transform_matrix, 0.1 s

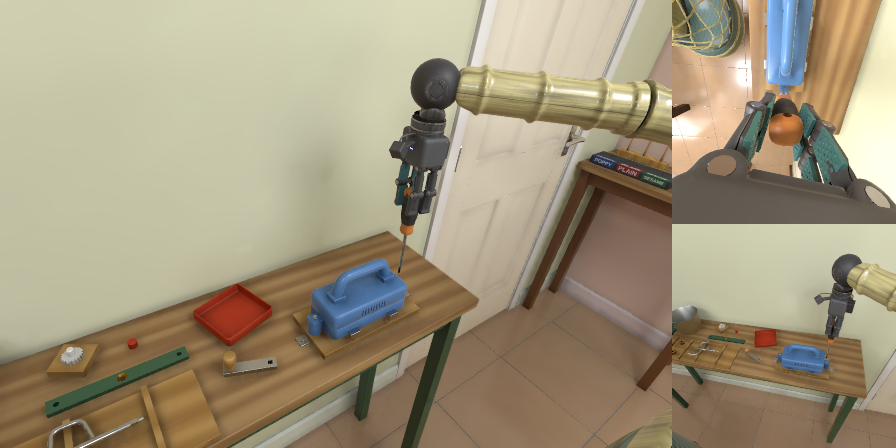R 646 -379 1132, 0 0 -100, 96 -26 0, 33. Base. Camera 191 196 1514, 65 -54 -53, -60 -80 7
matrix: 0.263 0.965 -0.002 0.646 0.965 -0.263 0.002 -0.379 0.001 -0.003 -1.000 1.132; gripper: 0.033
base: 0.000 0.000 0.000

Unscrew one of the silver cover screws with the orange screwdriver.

matrix: 0.629 0.777 -0.001 0.646 0.777 -0.629 0.004 -0.379 0.003 -0.003 -1.000 1.133; gripper: 0.000
